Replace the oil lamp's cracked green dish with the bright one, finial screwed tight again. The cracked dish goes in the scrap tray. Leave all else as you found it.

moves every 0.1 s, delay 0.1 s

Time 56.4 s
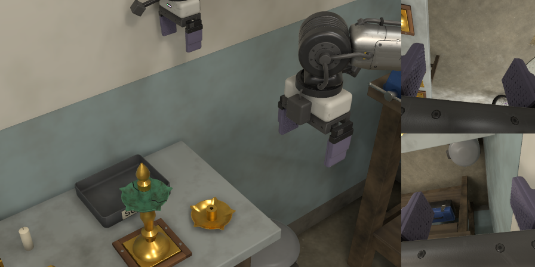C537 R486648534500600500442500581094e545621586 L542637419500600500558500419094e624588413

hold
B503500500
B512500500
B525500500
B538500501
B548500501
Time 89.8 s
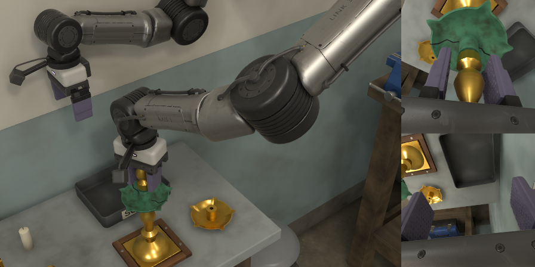C537 R427665491500600500441500581094e486638544 L467689454500600500415500553040e525607409

L500500500500557500500
L499499500500557500500
L500500500500557500500
L500500500500557500500
L500500500500557500500e492489501
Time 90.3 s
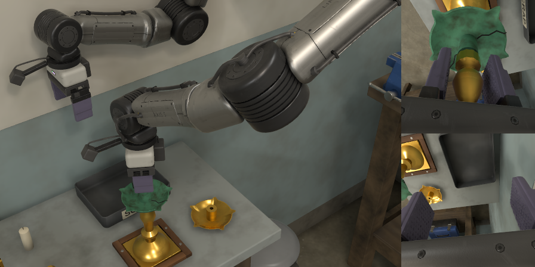C537 R427665491500600500441500581094e486638544 L467689455500600500501500600040e521602409

L500500500500553500500
L500500500500535500500
hold
hold
L500500500500500500460
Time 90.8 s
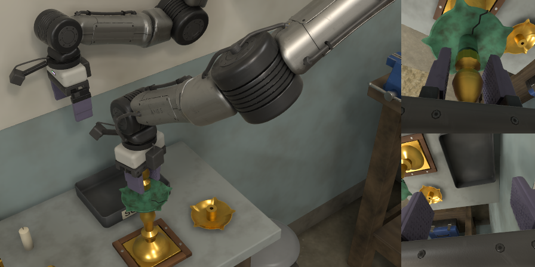C537 R427665491500600500441500581094e486638544 L467689455500600500559500581040e518598409

hold
hold
hold
hold
hold
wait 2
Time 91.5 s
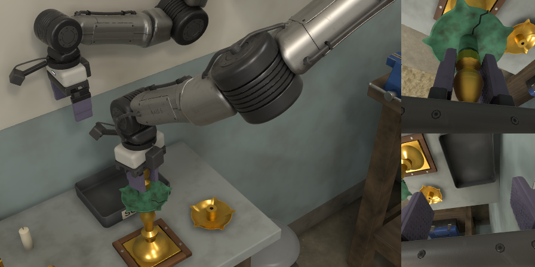C537 R427665491500600500441500581094e486638544 L467689455500600500559500581029e518598409

L500500500500477500500
L500500500500454500500
L500499500500443500500e505507499
L500499500500443500500
L500499500500443500500
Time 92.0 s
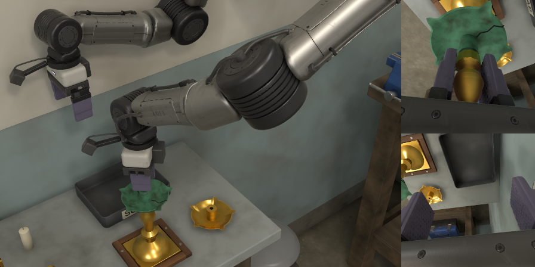C537 R427665491500600500441500581094e486638544 L467689455500600500501500600029e520601409

L500499500500443500500
L500499500500443500500
L500498500500443500500e507509499
L500498500500443500500
L500498499500443500500
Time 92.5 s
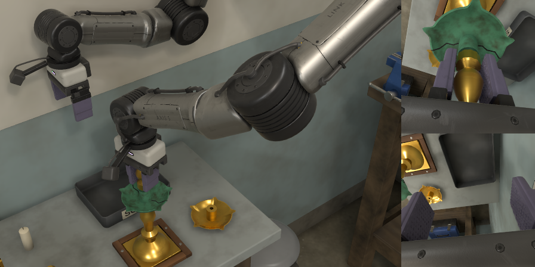C537 R427665491500600500441500581094e486638544 L467689455500600500415500553029e524606409

L500498499501443500500
L500498499501443500500e508509501
L500498499500443500500
L500498500500443500500
L501498499500443500500
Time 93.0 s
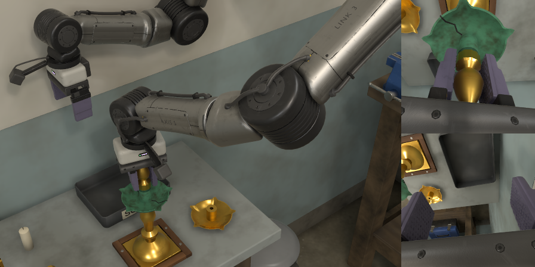C537 R427665491500600500441500581094e486638544 L467689455500600500410500456029e528612410

L501498499500443500500
L501498500500442500500e509511506
L500498500500442500500
L500498500500443500500
L500498500500443500500
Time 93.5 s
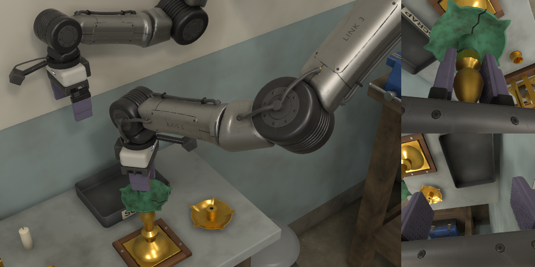C537 R427665491500600500441500581094e486638544 L467689455500600500492500400029e533618414

L501498500500443500500
L501498500500443500500e510512510
L501498500500443500500
L500498500500443500500
L500498501500443500500
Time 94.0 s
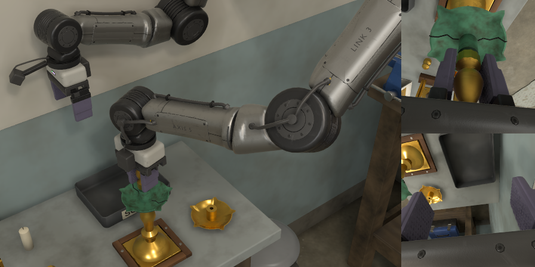C537 R427665491500600500441500581094e486638544 L467689454500600500581500441029e539625420

L500498500500443500500e509510515
L500498500500443500500
L500498500500443500500
L500498501500443500500
L500498501500443500500e507508520
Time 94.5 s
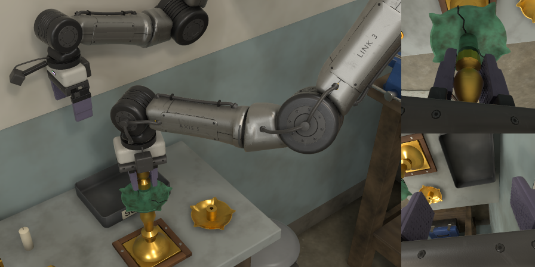C537 R427665491500600500441500581094e486638544 L467689454500600500592500538029e543631429

L500499501500443500500
L500499500500447500500
L500500501500466500500
L500499500499487500500
hold
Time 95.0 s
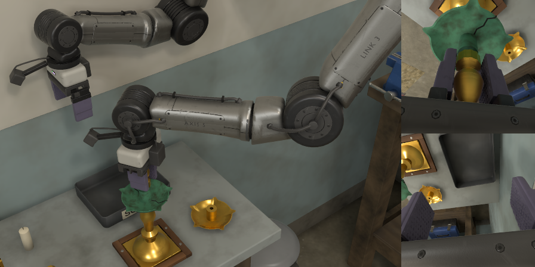C537 R427665491500600500441500581094e486638544 L467689455500600500535500594029e547634440

L500499500500500500500
L499498500
L500490500
R501500499500500500460 L502481498
R509504492500498500460 L512481489500501500500e516508502
R519509483500496500460 L523487478500502500500e528513505
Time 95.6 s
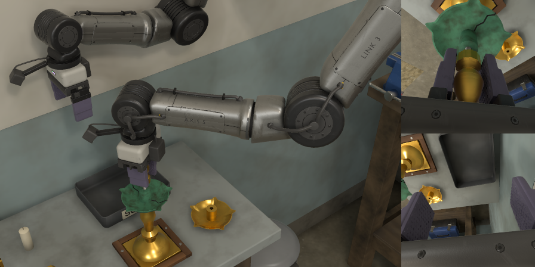C537 R427665491500600500441500581094e486638544 L467685454500600500535500594029e547635439

R529514474500494500500 L535495468500503500500e537516508
R534516469499493500460 L540498462500503500500e541515501
R537518466499492501467 L543500459500503500500
R538518465499492501500 L543500459499503500500
R537518466500492500500 L543500460499503499500
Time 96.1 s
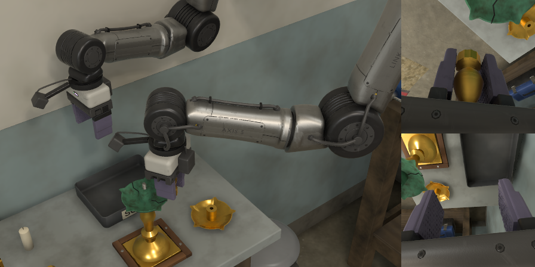C537 R441672478500600499433500574063e494641539 L484681438499600501539500592029e566642440

R536518466500492500500 L540500462500503499500e538504475
R536518466499492500500 L533500468500503500500
R535518467499492500500 L525500476500502500500
R529520474500494500500 L513500489
R522521480500496501500 L504500496
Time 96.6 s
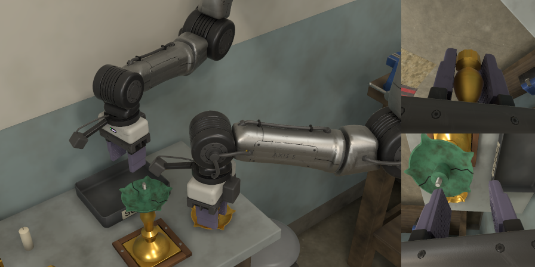C537 R460682460499600499423500564048e502643531 L503681421500600500544500590029e584644429

R513524488
R506526494499499500500 L499499500
R502525498
R500521500
R500513500
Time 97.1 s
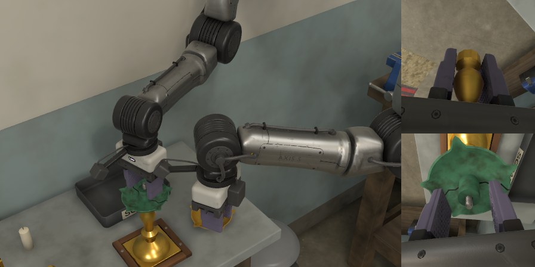C537 R467694455499600498420500561048e506643527 L504681420500600500544500590029e585644429

hold
R499500500500500500500
R499499500
R500499500500500500488
R500499500
hold
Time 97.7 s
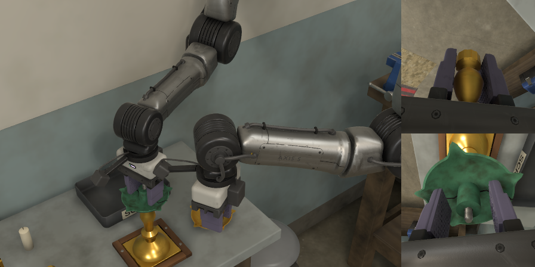C537 R467697455499600498420500561048e506643527 L504681420500600500544500590029e585644429

R499500501
hold
R500500500500500500462
hold
hold
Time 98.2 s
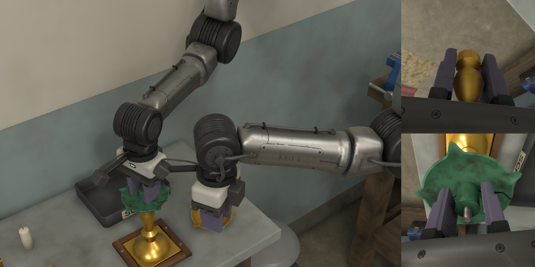C537 R467697455499600498420500561027e506643527 L504681420500600500544500590029e585644429

hold
hold
hold
R500488500
R500476500
R499468500
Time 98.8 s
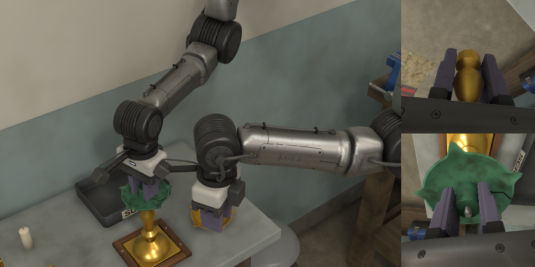C537 R467694455499600498420500561025e506643527 L504681420500600500544500590029e585644429

R499467501
R497470505
R494476512500501500500
R487487527501504500500
R482498540501508500500
